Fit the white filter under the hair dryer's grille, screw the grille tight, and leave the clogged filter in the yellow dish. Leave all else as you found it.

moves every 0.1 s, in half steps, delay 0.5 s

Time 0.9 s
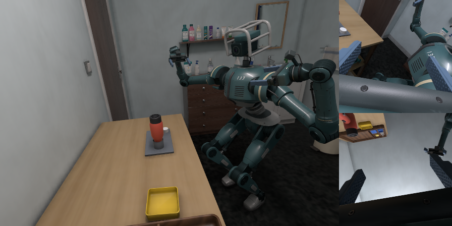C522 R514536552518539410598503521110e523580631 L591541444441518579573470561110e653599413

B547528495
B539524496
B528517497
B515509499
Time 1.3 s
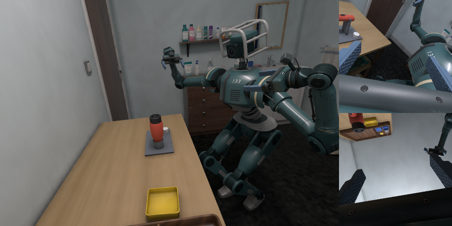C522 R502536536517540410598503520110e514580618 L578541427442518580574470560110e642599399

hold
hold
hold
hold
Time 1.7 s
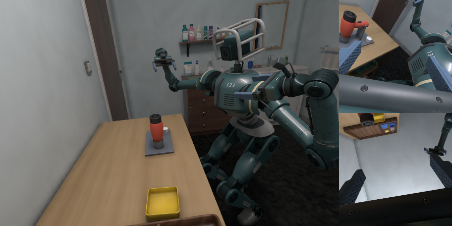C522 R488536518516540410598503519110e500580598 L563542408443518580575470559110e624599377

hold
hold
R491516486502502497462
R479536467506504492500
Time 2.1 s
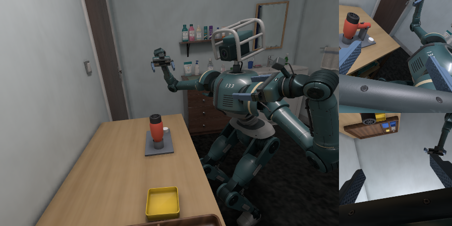C522 R488536518516539410598503519110e499580597 L563541408443518580575470559110e623599376

R469556445509506487500
R465564430512508484500
R466568418513510482500
R468564412511512481500
R472558410513512479500
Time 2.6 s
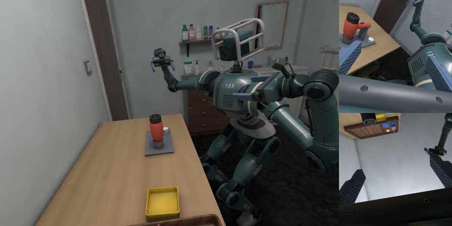C522 R487538516516540410598502518104e499581596 L563541408443518580575470559110e623599376

R477552413517514477500
R484540434525524466500
R491528454533536455500
R492520467539544450500
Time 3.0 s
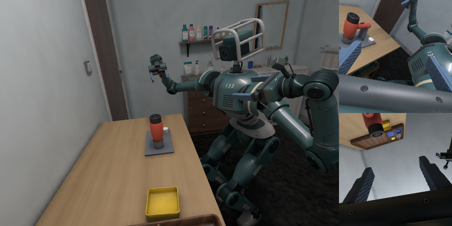C522 R481549503516545412599491513073e496584590 L563541408443518580575470559110e623599376

R494520468539546450500
R495520466538550451500
R495520466537552456500
R495518466538554458500
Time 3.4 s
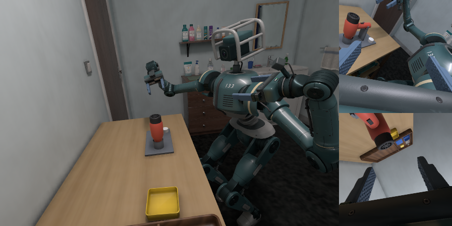C522 R476561485515555418594468495072e489582578 L562541408443518580575470559110e623599376

R496516465537558460500
R498516466536560464500
R498516466536562467500
R496514465536564472500
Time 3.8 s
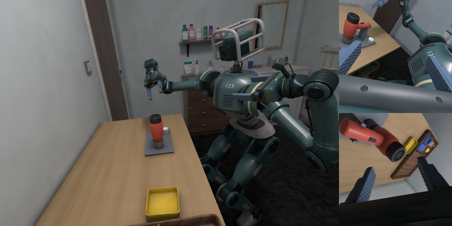C522 R474565478512572432570445454072e485573568 L562541408443518580575470559110e623599376

R497512463533566475500
R500512463534568478500
R500512463534568480500e514446436
R500510463532570486500e520438435
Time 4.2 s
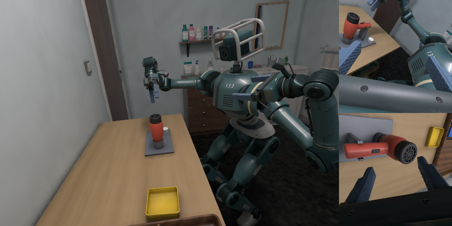C522 R474569471509586449528449419072e484565556 L563541408443518580575470559110e623599376

R500508463531572491500e527440433
R500508463530570492500e533446425
R500506463530568497500e539454422
R501504471523556499500e534470430
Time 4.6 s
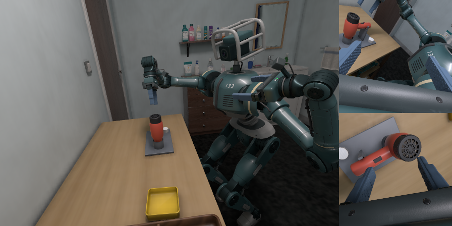C522 R473571463506595469478471407072e485555542 L562541408443518580575470559110e623599376

R504504478516542502500
R501502488509524501500
hold
hold
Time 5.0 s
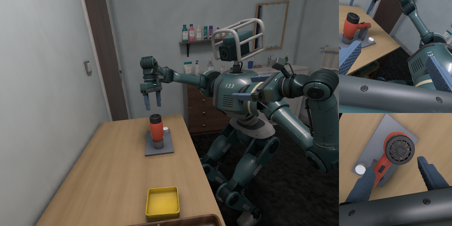C522 R473573455502599490433494426072e492544527 L563541408443518580575470559110e623599376

hold
R500514500500516500500
R500528500500536500500
R502546501500556500500
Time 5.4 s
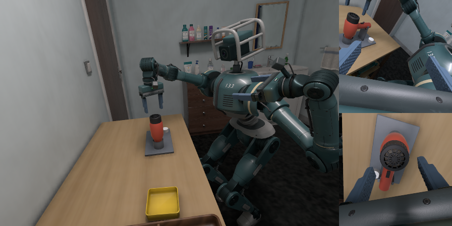C522 R474574451500600500416500445072e496542519 L563541408443518580575470559110e623599376

R502554501500564500500
R503552500500554500500
R500540500500538500500
R500522500499520502500
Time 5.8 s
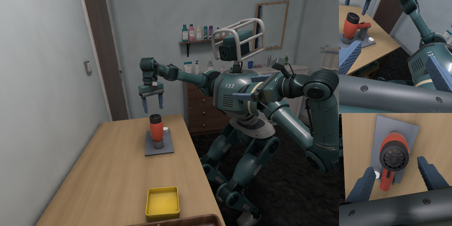C522 R474576451500600500412500452072e495543520 L563541408443518580575470559110e623599376

hold
hold
hold
R500500500501500498460
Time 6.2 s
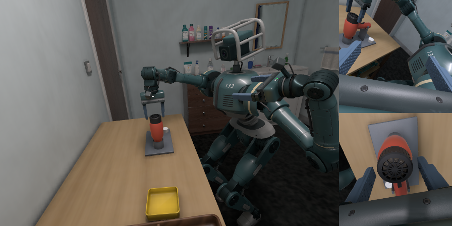C522 R474585451500600500401500486072e493547522 L563541408443518580575470559110e623599376

R500500500500500500460
R500500500500498500460
R500498500500498500460
R500498500500500500490
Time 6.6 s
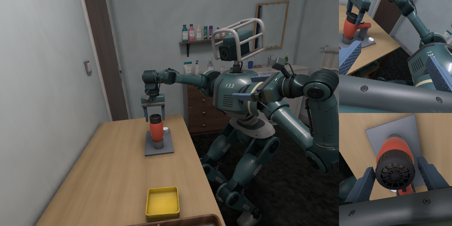C522 R474588451499600500400499495072e492548523 L563541408443518580575470559110e623599376

R500498500500500500490
R500498500500476500490
R500498500500432500500
R500498500500398500500
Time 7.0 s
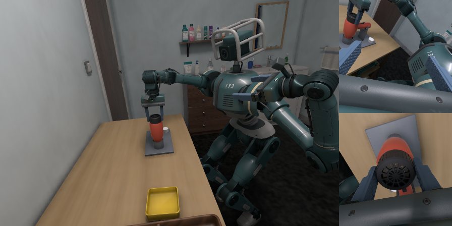C522 R474588451500600500400500494058e492548523 L562541408443518580575470559110e623599376

R500498500501384498500
R500498500501384498500
R502498501502384501500
R502498501502384501500
R499498502502384501500
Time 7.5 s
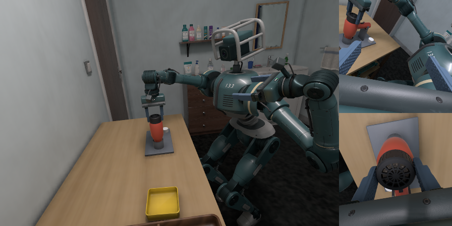C522 R474588451500600500403500474058e492548523 L563541408443518580575470559110e623599376

R499498502503384500500
R499498502502384501500
R499498502502384501500
R499498502502384501500
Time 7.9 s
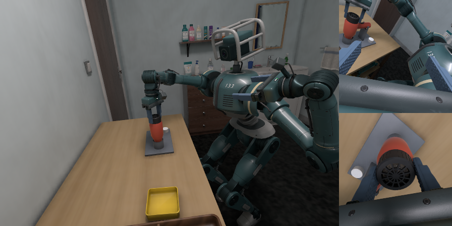C522 R474588451500600499463499407058e492550523 L563541408443518580575470559110e623599376

R499498502502384501500
R500498500502384501500
R500498500502384501500
R500498500502384501500
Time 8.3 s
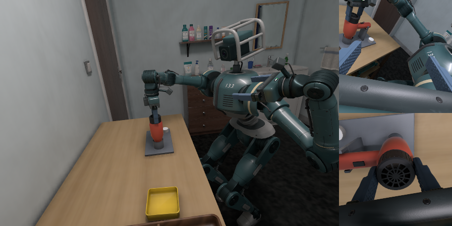C522 R474587451500600499533499406058e491550523 L563541408443518580575470559110e623599376

R499498502502384501500
R499498502500384503500
R500498500500384503500
R498498499502384501500
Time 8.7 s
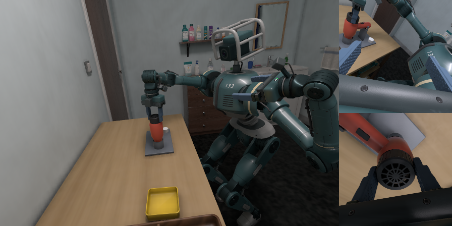C522 R474587451501600499595499470058e491552522 L563541408443518580575470559110e623599376

R498498499502384501500e504488498
R498498499500384500500
R500498500499384502500
R500498500500384500500
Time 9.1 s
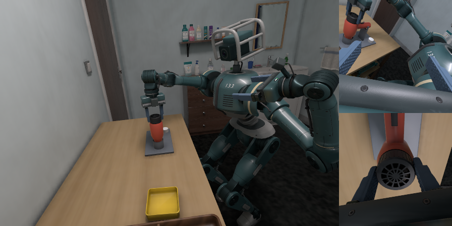C522 R474587452501600500587500550058e491552522 L563541408443518580575470559110e623599376

R500498500500384500500
R500498500500384500500
R500498500500384500500
R500498500500384500500
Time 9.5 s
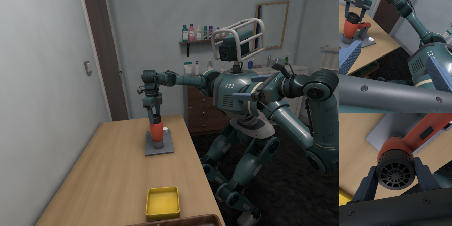C522 R474587452501600500522500598058e491551522 L563541408443518580575470559110e623599376

R501498498500408500510
R501498498500452500508
hold
R500500500
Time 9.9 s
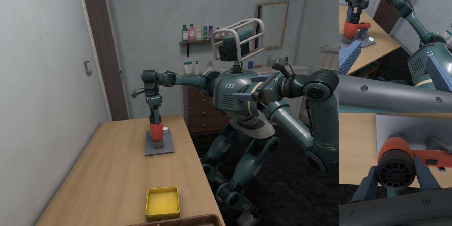C522 R474587452500600500443500582058e491552522 L562541408443518580575470559110e623599376

R500502500500524500500
R500502500500566500500
R500500500500600500500
R500500500500612500500
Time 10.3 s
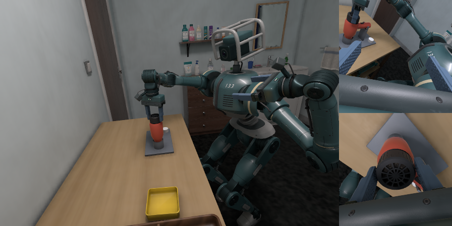C522 R474587451500600500410500543066e491552522 L563541408443518580575470559110e623599376

R500500500500612500500
R499500502500612500500
R499500502500612500500
R500500500500612500500
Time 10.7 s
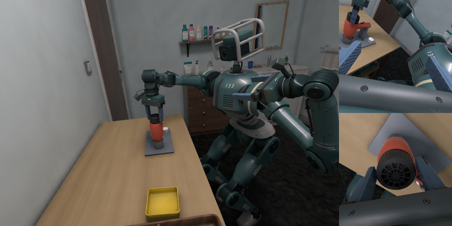C522 R474587451500600500427500568066e491552522 L563541408443518580575470559110e623599376

R500500500499612502500
R500500500499612502500
R502500501500612500500
R500500500500612500500
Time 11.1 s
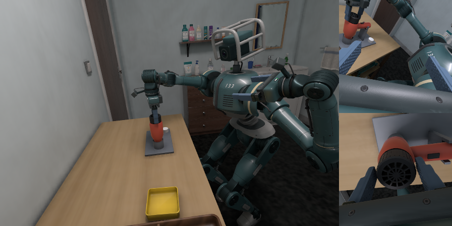C522 R474587451500600500488500599066e492551522 L563541408443518580575470559110e623599376

R500498500500614500500
R500498500500614500500
R500500500500612500500
R500502500499612502500e502488504
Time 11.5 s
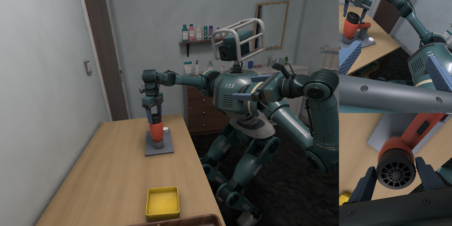C522 R474587452500600500570500572066e492550522 L563541408443518580575470559110e623599376

R500500500499612502500
R500498500499612502500
R500500500498588499500
R500500500498546499500
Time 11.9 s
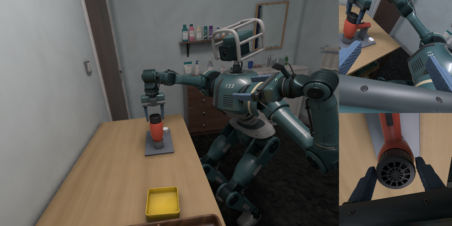C522 R474587452500600500600500499066e492549522 L563541408443518580575470559110e623599376

R500500500500514500500
hold
R500500500500498500460
R500500500500498500460
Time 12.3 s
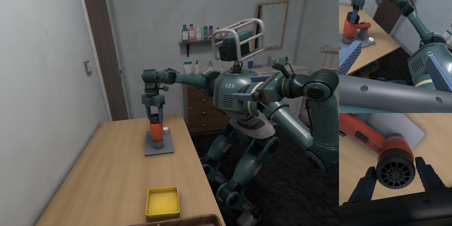C522 R474587452500600500570500429066e492547523 L563541408443518580575470559110e623599376

R500500500500500500460
R500502500500500500460
R500502500500500500490
R500502500500500500490
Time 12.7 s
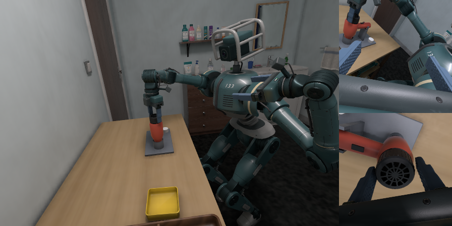C522 R474587451500600500561500421066e492547523 L563541408443518580575470559110e623599376

R500500500500476500490
R500500500501434498500
R500500500501400498500
R500500500500390500500
R500500500500388500500
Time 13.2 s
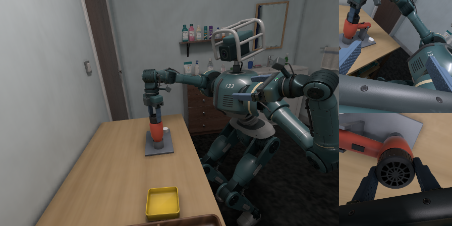C522 R474587452500600500561500421058e492547523 L563541408443518580575470559110e623599376

R500500500502388501500
R500500500502386501500
R500500500502388501500
R499500502500388500500
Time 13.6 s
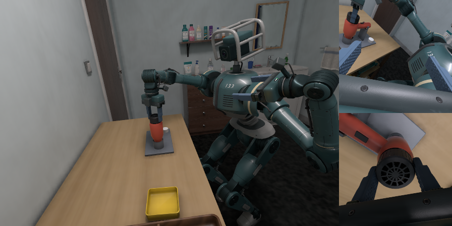C522 R474587451500600500587500451058e492548523 L563541408443518580575470559110e623599376

R500500500500388500500
R500500500502388501500
R500500500502386501500
R498500499502386501500
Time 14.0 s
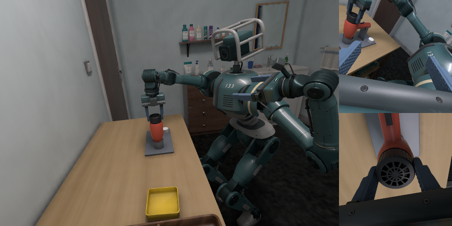C522 R474587451500600500593500538058e492550522 L563541408443518580575470559110e623599376

R497500500500388500500
R500500500500388500500
R500500500502388501500
R500500500502388501500
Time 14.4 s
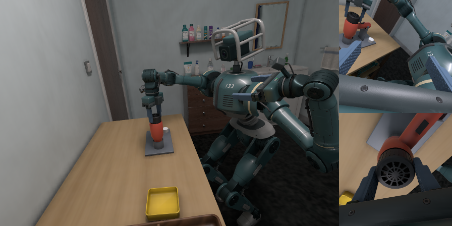C522 R474586452500600500538500593058e492551522 L563541408443518580575470559110e623599376

R500500500502388501500
R500500500500410500500
R500502500500454500500
hold
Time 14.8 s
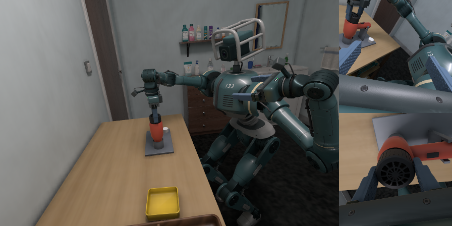C522 R474586452500600499469501595058e491551522 L563541408443518580575470559110e623599376

R498502499502498501500
hold
hold
hold
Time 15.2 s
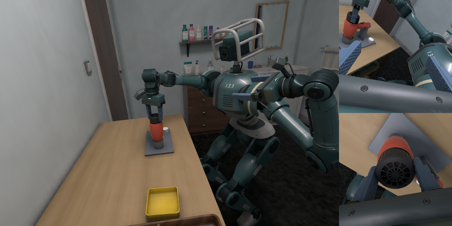C522 R474586452500600500411500545058e491552522 L563541408443518580575470559110e623599376

R500502500500500500510
R500502500500500500509
R500500500
hold
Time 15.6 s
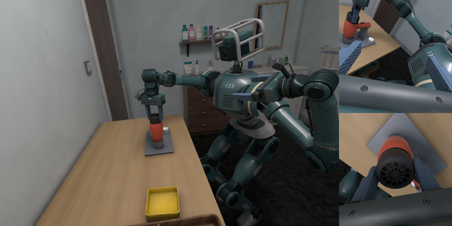C522 R474586451500600500410500543058e492552522 L563541408443518580575470559110e623599376

R500498500500524503500
R500500500499568502500
R500500500500600500500
R500500500500610500500
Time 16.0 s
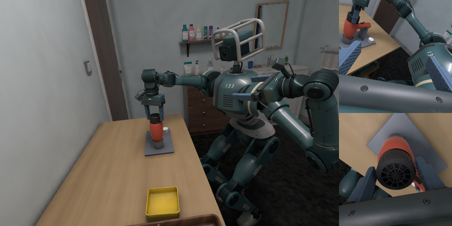C522 R474587451501600500410501543066e491552522 L562541408443518580575470559110e623599376

R500500500500612500500
R500500500500612500500
R499500502500614500500
R500500500499612502500
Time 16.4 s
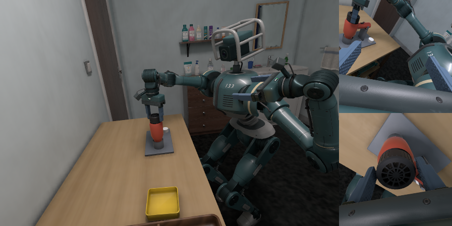C522 R474586452500600500427500568067e491552522 L563541408443518580575470559110e623599376

R500500500499612502500
R500500500498612499500
R500500500498614499500
R500500500500614500500
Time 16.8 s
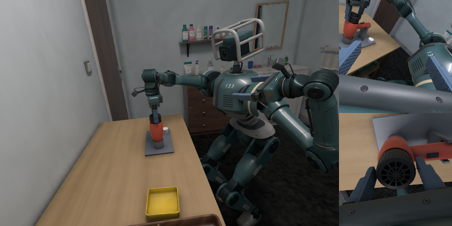C522 R474586452500600500487500599067e492551522 L563541408443518580575470559110e623599376

R500500500500612500500
R500500500500612500500
R500500500499612502500
R500500500499612502500
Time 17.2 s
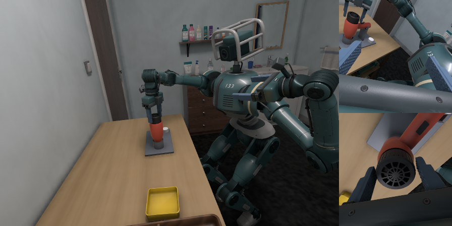C522 R474586452500600500570500572067e492550522 L563541408443518580575470559110e623599376

R500500500500612500500
R500500500500614500500
R500500500500588500500
R500498500500546500500
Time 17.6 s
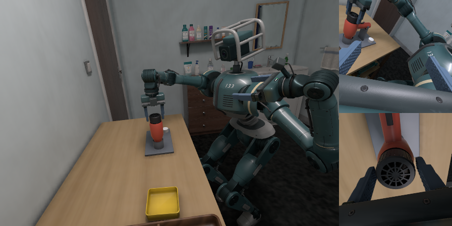C522 R474586452500600500600500499067e492549522 L563541408443518580575470559110e623599376

hold
R500500500
R500502500500498500460
R500502500500498500460
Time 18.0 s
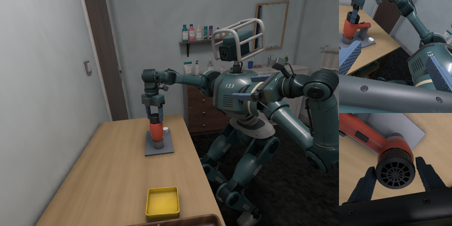C522 R474586452500600500570500428067e492548522 L563541408443518580575470559110e623599376

R500500500500500500460
R500500500500500500460
R500500500500500500490
R500500500500500500490
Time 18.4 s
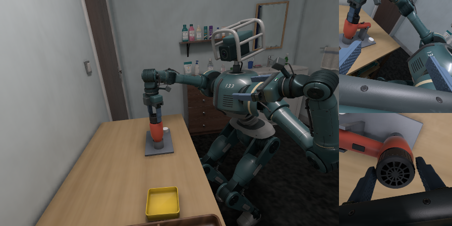C522 R474586452500600500561500421067e492548522 L563541408443518580575470559110e623599376

R500500500500476500490
R500500500500434500500
R500500500500402500500
R500500500500390500500
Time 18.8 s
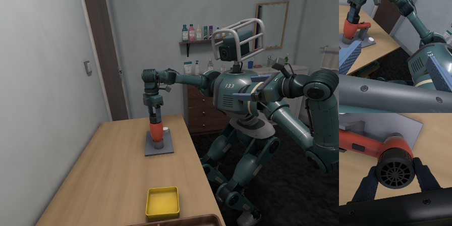C522 R474586452500600500561500421057e492548522 L563541408443518580575470559110e623599376

R500500500500388500500
R500500500500386500500
R500500500500386500500
R500500500502388501500
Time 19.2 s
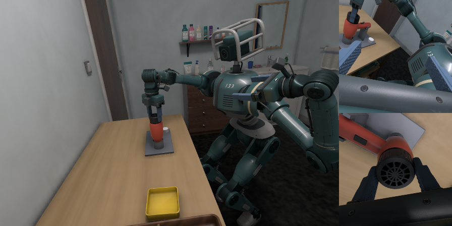C522 R474586452500600500587500451057e492549522 L563541408443518580575470559110e623599376

R500500500502388501500
R500500500502388501500
R500500500500388500500
R500500500500388500500
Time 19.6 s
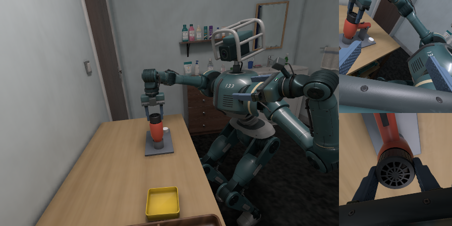C522 R474586452500600499596500529057e492550522 L563541408443518580575470559110e623599376

R500500500502386501500
R500500500502388501500
R498500499502388501500
R497500500502388501500
